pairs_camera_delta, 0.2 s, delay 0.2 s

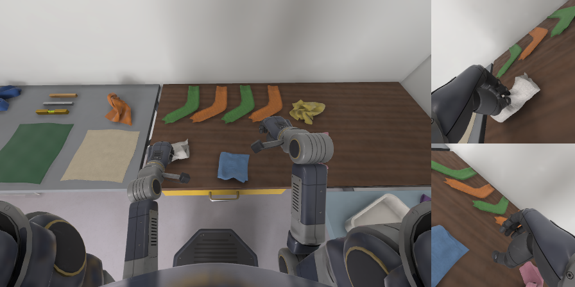R 171 -19 614, -3 36 93, -10 -93 36, 40, tips 15 19 125, 21 74 125, 4 74 125, -13 75 122, -28 77 109. L -179 44 696, -1 15 99, 1 99 -15, 0, tips 17 -40 124, 22 -53 126, 3 -47 125, -13 -47 121, -28 -49 110. Base. Head 0 57. Camera 1470, 0 -54 -84

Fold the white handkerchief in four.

R: position x=+0 y=+0 z=+0 grip=+1 thumb thumb_x=+0 thumb_y=+0 thumb_z=+0 index index_x=+0 index_y=+0 index_z=+0 middle middle_x=+0 middle_y=+0 middle_z=+1 ring ring_x=+0 ring_y=+0 ring_z=+0 little little_x=+0 little_y=-1 little_z=+0 | L: position x=+0 y=+25 z=-1 rotation rx=+2.4 ry=+0.2 rz=+0.0 grip=+1 thumb thumb_x=+4 thumb_y=-38 thumb_z=-22 index index_x=-4 index_y=+25 index_z=-12 middle middle_x=+2 middle_y=+10 middle_z=-6 ring ring_x=+0 ring_y=-1 ring_z=+0 little little_x=+0 little_y=+0 little_z=+0 | base forward=+0 left=+0 turn_left=+0.0
